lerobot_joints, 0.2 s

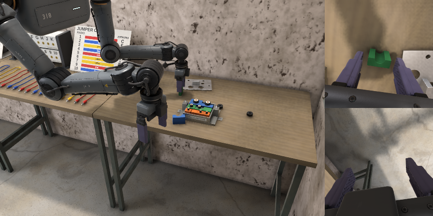R joints 29 -10 -12 78 -7 -109 23, 564 -81 219, 0 0 -100, 0 -100 0, 94. L joints -3 -3 44 95 -13 -91 -13, 311 491 46, 0 0 -100, -32 95 0, 55. Torso joints 707. Base. Camera 1020 -637 775, -50 67 -55, 81 59 -3
{"right_j1.pos": 28.8, "right_j2.pos": -9.8, "right_j3.pos": -12.5, "right_j4.pos": 78.2, "right_j5.pos": -7.3, "right_j6.pos": -108.6, "right_j7.pos": 22.6, "right_grip.pos": 100, "left_j1.pos": -3.2, "left_j2.pos": -3.0, "left_j3.pos": 44.3, "left_j4.pos": 95.3, "left_j5.pos": -12.5, "left_j6.pos": -91.0, "left_j7.pos": -13.5, "left_grip.pos": 59, "t1.pos": 707.4, "forward.pos": 0.0, "left.pos": 0.0, "turn_left.pos": 0.0}

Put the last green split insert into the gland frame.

{"right_j1.pos": 28.8, "right_j2.pos": -9.8, "right_j3.pos": -12.5, "right_j4.pos": 78.2, "right_j5.pos": -7.3, "right_j6.pos": -108.6, "right_j7.pos": 22.6, "right_grip.pos": 100, "left_j1.pos": -3.1, "left_j2.pos": -3.1, "left_j3.pos": 44.6, "left_j4.pos": 95.3, "left_j5.pos": -12.5, "left_j6.pos": -91.0, "left_j7.pos": -13.5, "left_grip.pos": 16, "t1.pos": 707.4, "forward.pos": 0.1, "left.pos": 0.0, "turn_left.pos": 0.0}
